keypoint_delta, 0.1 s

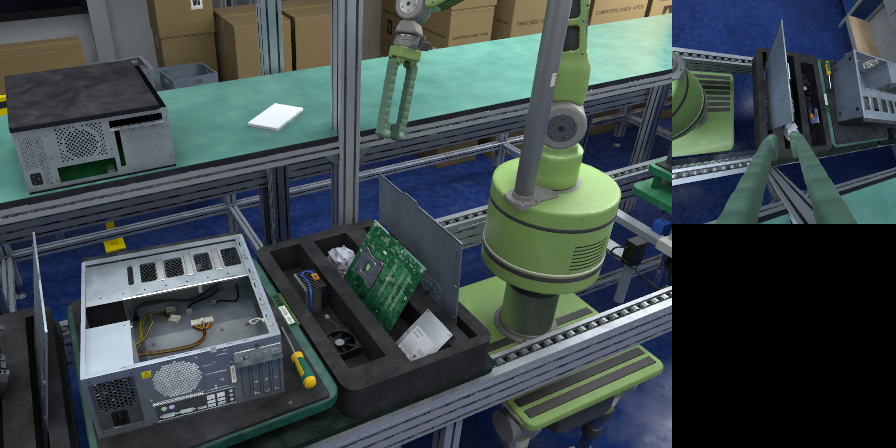R 144 663 1504, -17 90 -39, -83 -35 -44, 24. Camera 1846, 0 53 85, 100 0 0

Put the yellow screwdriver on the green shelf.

R475510459498496487499493488
